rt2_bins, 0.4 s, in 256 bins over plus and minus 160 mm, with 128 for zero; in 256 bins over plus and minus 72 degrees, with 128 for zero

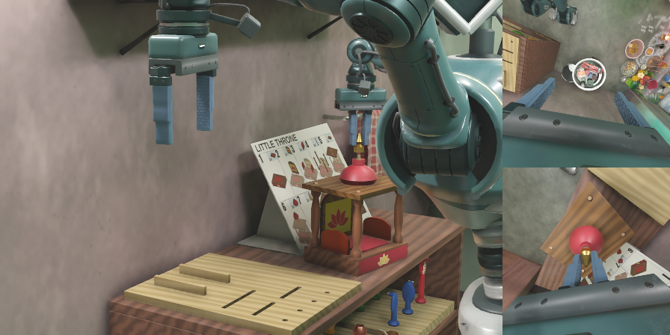R 354 -542 1074, 0 0 -100, 84 54 0, 19. L 357 381 1234, 0 0 -100, 0 100 0, 110. Base. Camera -118 1357 1403, 36 -91 -20, -93 -37 0

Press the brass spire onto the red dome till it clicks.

0 127 127 113 128 128 128 254 128 128 128 128 128 128 0 128 128 128
